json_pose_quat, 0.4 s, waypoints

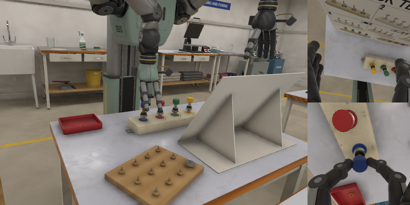R 385 -223 110, 0 0 -100, 92 -39 0, 21, tips 0 -19 145, 23 104 128, 0 20 148, -23 104 128. L 620 95 312, 0 0 -100, 0 -100 0, 126, tips 0 76 145, 23 -74 147, 0 -74 147, -23 -74 147. Base. Camera 982 -713 357, -71 63 -30, 65 76 7
{"right": {"position": [0.385, -0.223, 0.110], "rotation": [0.001, 0.833, 0.553, 0.000], "gripper": 0.021, "thumb": [0.000, -0.019, 0.145], "index": [0.023, 0.104, 0.128], "middle": [0.000, 0.020, 0.148], "ring": [-0.023, 0.104, 0.128]}, "left": {"position": [0.620, 0.095, 0.312], "rotation": [0.000, -1.000, 0.000, 0.001], "gripper": 0.126, "thumb": [0.000, 0.076, 0.145], "index": [0.023, -0.074, 0.147], "middle": [0.000, -0.074, 0.147], "ring": [-0.023, -0.074, 0.147]}, "base": [0.000, 0.000, 0.000]}

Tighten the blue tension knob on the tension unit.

{"right": {"position": [0.386, -0.228, 0.109], "rotation": [-0.001, 0.989, 0.150, 0.003], "gripper": 0.006, "thumb": [0.000, -0.017, 0.145], "index": [0.023, 0.104, 0.129], "middle": [0.000, 0.013, 0.145], "ring": [-0.023, 0.104, 0.129]}, "left": {"position": [0.620, 0.094, 0.312], "rotation": [0.001, -1.000, 0.000, 0.001]}}
